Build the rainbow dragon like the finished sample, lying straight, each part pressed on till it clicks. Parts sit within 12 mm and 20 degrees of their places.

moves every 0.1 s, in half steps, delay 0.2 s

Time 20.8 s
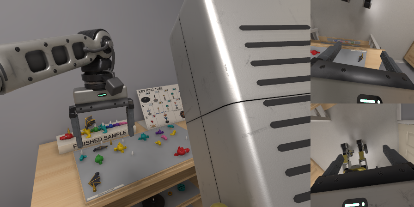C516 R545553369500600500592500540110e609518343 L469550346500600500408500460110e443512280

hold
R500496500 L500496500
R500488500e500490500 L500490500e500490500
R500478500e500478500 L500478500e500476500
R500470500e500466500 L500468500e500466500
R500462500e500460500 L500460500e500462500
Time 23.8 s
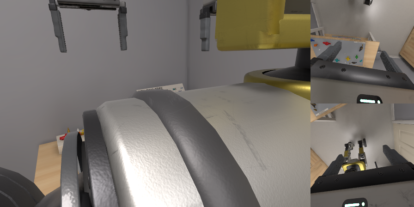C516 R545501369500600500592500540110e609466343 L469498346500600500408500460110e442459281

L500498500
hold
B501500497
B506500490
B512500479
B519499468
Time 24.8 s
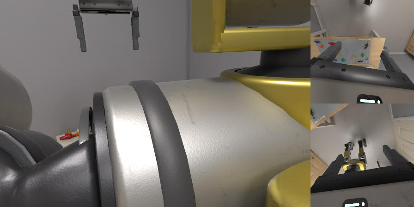C516 R553501376500600500596500529110e613466343 L475498362500600500404500471110e441459296

B540498429
L501500501 B542497426
B543496424
B543497423
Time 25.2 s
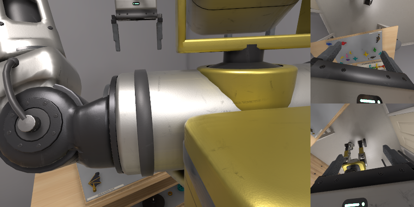C516 R570501386500600500600500509110e621466341 L490498388500600500400500491110e444459330

B542497425
B540497428
B538497433
B535498439
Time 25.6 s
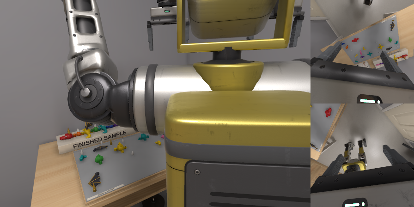C516 R591501393500600500599500485110e630466337 L514498413500600500401500515110e455459368

B530499446
B525499454
B520499464
L499500499 B514500475
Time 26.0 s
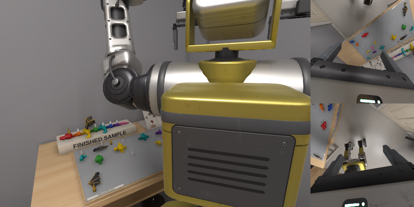C516 R608501394500600500595500468110e637466332 L536498429500600500406500533110e471459396

L497500500 B508500486
R496498501 B503500497
B503500507
B506500517
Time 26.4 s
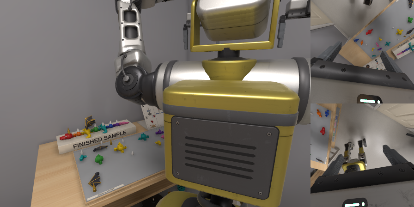C516 R614501394500600500592500461110e639466329 L545498433500600500408500539110e479459407

B511500527
R500502503 L497500503 B515501537
B519501546
B522501553
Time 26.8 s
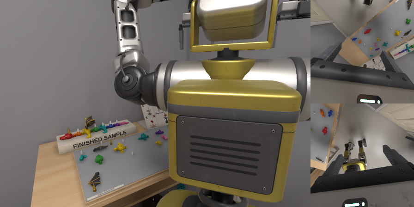C516 R611500402500600500595500467110e640466337 L539498437500600500406500533110e476459407

R499500501 B524501560
B526501566
B528502571
B530502574
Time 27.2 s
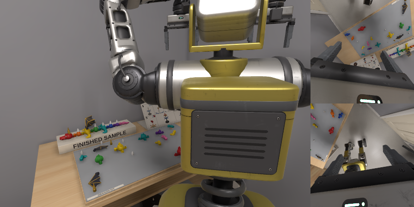C516 R601501424500600500599500484110e641466363 L524498446500600500401500516110e468459405

R499500501 L499502501 B531502577
B531502578
B531503578
B531503577
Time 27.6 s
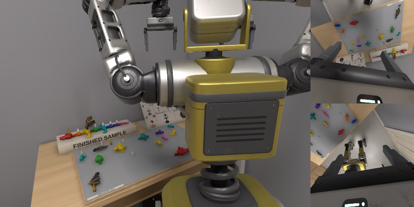C516 R581501450500600500600500507110e634466400 L502498453500600500400500493110e457459401

B530502574
B528501570
B525501565
B523502559
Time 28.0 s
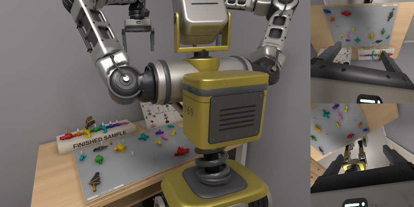C516 R556501471500600500595500530110e619466435 L478498456500600500405500470110e446459394

B521502551
B518501543
R503500500 B514500535
L503498500 B510500526
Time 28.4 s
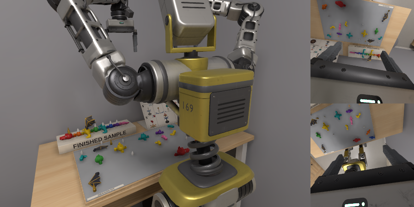C516 R534501483501600500588500547110e602466459 L460498454500600500411500454110e439459387

B506500516
L503500500
R503500500
hold
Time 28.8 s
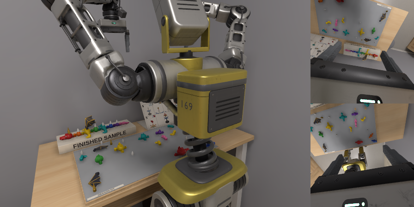C516 R525501486501600500585500553110e593466469 L454498452500600500415500448110e437459384

hold
hold
hold
Le485512508
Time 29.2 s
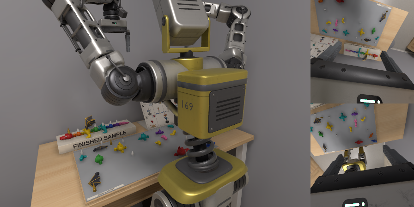C516 R526501486500600500585500552110e593466469 L454498452500600500415500448110e437459384

Le471524515
Le466530519
Le468532521
Le472532522
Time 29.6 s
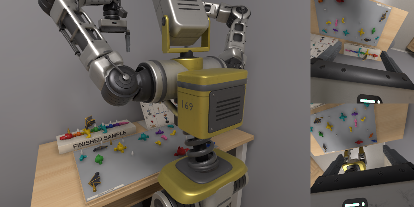C516 R526501486500600500585500552110e593466469 L454498452500600500415500448110e434462386

Le473532524
Le477534526
L508516501500496500460e479536524
L527544500500484500500e482528516
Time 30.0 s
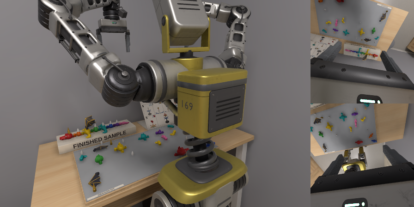C516 R526501486500600500585500553110e593466469 L454498452500600500415500448110e427469391

L544570498500474500500
L557590498500468500500
L562600498500464500500
L564602500499464499500e506506522
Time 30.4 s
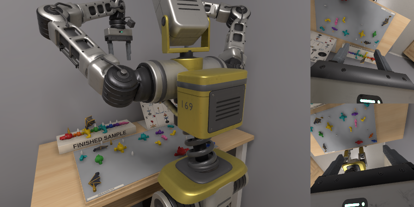C516 R526501486500600500585500553110e593466469 L461509452500600500423500436070e423475394

L564600500499464499500e514504528
L562600498500462500500e518506535
L562602498500462500500e523508541
L562602498501464499500e531508547
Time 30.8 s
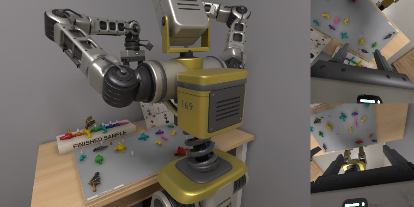C516 R526501486500600500585500552110e593466469 L475532452499600500444499417070e425477399

L562600498501464499500e538510552
L564600500501462499500e546514558
L564602500500462500500e554518561
L562600498500464500500e563522562
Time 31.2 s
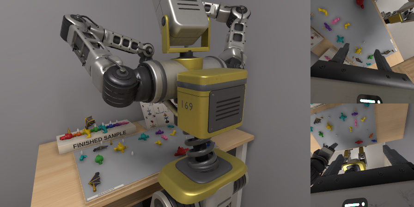C516 R526501486500600500585500552110e593466469 L489555452500600500469500405070e432479410

L562600498501464499500e567528561
L564600500501462499500e573534558
L562600501500462500500e580542555
L561600500500464500500e568566552
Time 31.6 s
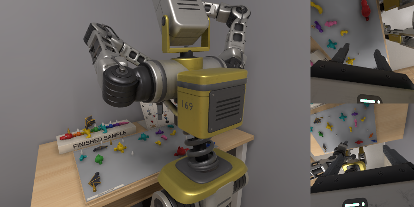C516 R526501486500600500585500553110e593466469 L503578451500600500497500400070e446484424

L561600500501464499500e542602551
L562600498501462499500e527626543
L558594499501464499500e522628528
L548578500501472501500e522612516
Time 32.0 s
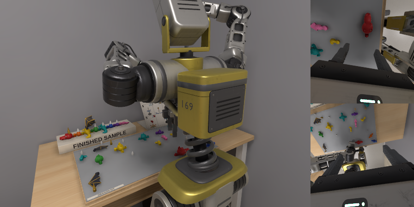C516 R526501486500600500585500553110e593466469 L517601451500600499525499403070e460500436

L534554499501480501500e517582504
L516524500e508538501
L501506501501498499500e500506500
L499500501
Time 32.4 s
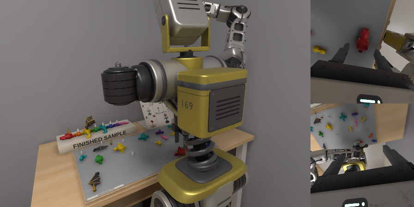C516 R526500486500600500585500553110e593465469 L527615451500600499543500410070e465524440

hold
hold
L499510499
L499522499e495526497
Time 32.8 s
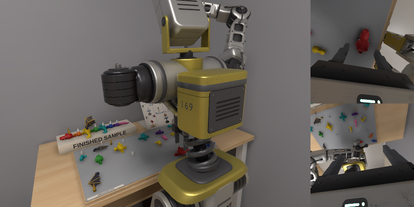C516 R526501486500600500585500552110e593466469 L527616451500600500543500410070e465525440

L500532497e492548494
L499536499e493550493
L500530500e493540493
L500518500e498530494
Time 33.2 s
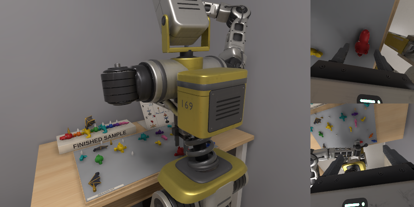C516 R526501486500600500585500553110e593466469 L527621450500600500543500410070e464530440

L500510500e496520496
L500508500500500500460e496516496
L500504500500500500460e497510497
L500500500500500500460
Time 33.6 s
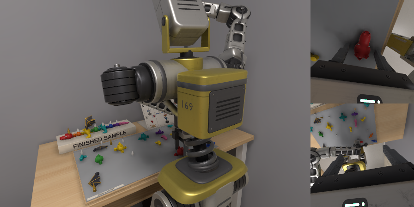C516 R526501486500600500585500552110e593466469 L527625451500600500543500410067e463537438

L500500500500500500490
L500498500500500500490
L497484500500496500490e489506496
L490470498500488500500e476506494
L466468492500460500500e457500490
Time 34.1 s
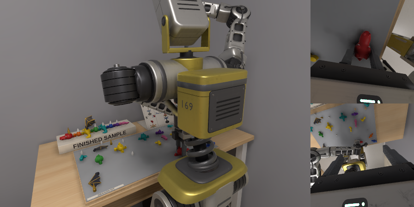C516 R526501486500600500585500553110e593466469 L527625451500600500543500410041e463539438

L446474487500434500500
L433486485500420500500
L432494483499418501500
L433496482499418501500
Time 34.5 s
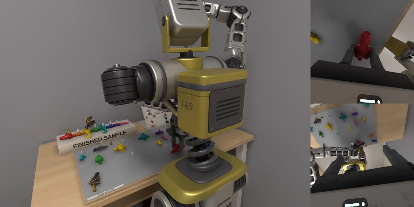C516 R526501486500600500585500553110e593466469 L520619449500600500567500426041e453539435

L433498482499416501500
L432498483500416500500
L433498485500418500500
L432498483499418501500
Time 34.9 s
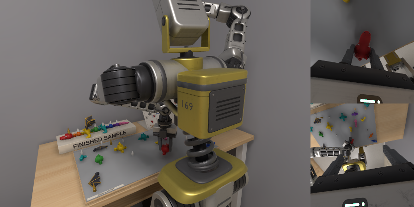C516 R526501486500600500585500552110e593466469 L505618445500600499598500480041e438540428

L432498483500416503500
L433498485501416501500e448500447
L433498485500418500500
L432498483500418500500
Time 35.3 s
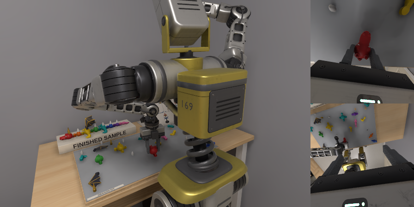C516 R526501486500600500585500552110e593466469 L490617441500600500590500543041e425542417

L433498482499418501500
L432498483499418501500
L434500483500418500500e466496437
L433500485500416500500e470496436
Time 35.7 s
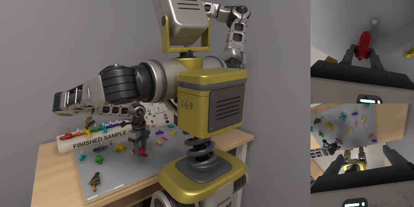C516 R526501486500600500585500552110e593466469 L474616438500600500547500588041e414542403

L436502485500420500500e475496439
L447518485499436501500
L462534491500456503500
L480536496501476501500
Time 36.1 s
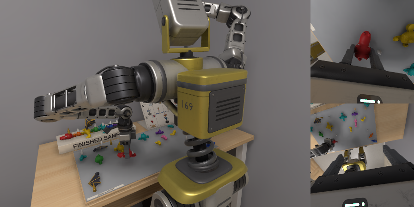C516 R526501486500600500585500552110e593466469 L460617434501600500486500599041e407542389

L493530498
L500520500
L503512500
hold
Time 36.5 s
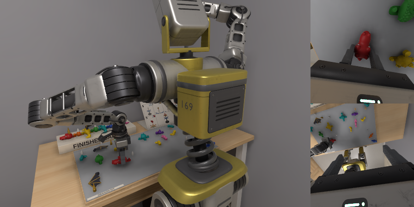C516 R526501486500600500585500552110e593466469 L454624433500600500465500594041e407545384

hold
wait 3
L500502500500500500527
hold
hold
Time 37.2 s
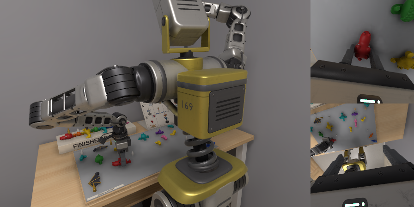C516 R526501486500600500585500552110e593466469 L455625433500600500465500594041e407545384

hold
R501506499500502500460 L500498500
R507532496500508500460e515520516 L500488500
R516564494500514500460e529538527 L499476501
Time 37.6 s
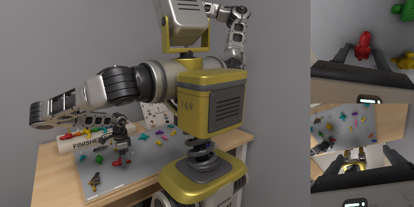C516 R526501486500600500585500552110e593466469 L455625433500600500465500594068e407546384

R522592491500520500469e538550534 L497456505
R523604490500524500500e539554529 L492442515
R525610489499526501500e538560528 L474456547499502499500
R525610489500526500500 L455480579499504499471
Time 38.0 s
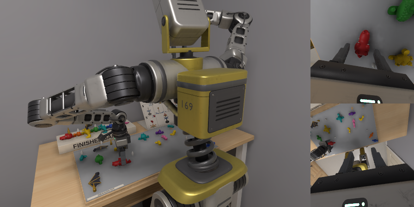C516 R529514485500600500590499544043e599473474 L454620433500600500465500594068e406543384

R525610489500526500500 L447494597500504500500
R526610487500526500500e529560517 L444498600500504500500
R526610487500526500500 L444500600500504500500
R525610489499526501500 L444500600501504501500
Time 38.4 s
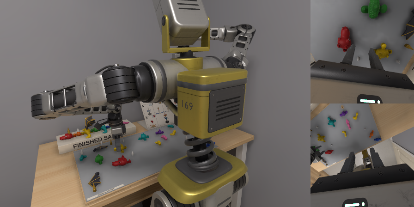C516 R535538482500600500597500525043e607485479 L446614448500600500467500595039e407539391

R525610489499524501500e522570513 L446502596501504501500
R525610489500524500500e518578514 L449506588
R525610489500526500500e518572508 L462508566501502501500
R525610489500526500500e515566502 L476508540501502501500
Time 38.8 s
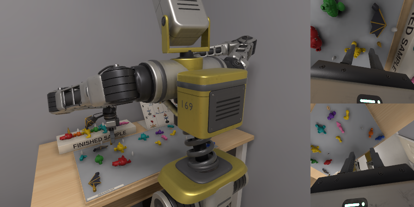C516 R540563479500600500600500505043e612500483 L434614470500600499470501596039e413540404

R525610489500526500500e513562499 L490506516
R525608489500526500500e511556498 L498504504
R525608489501526501500e507550499
R525606489501524501500e503546497 L499500499e499500499
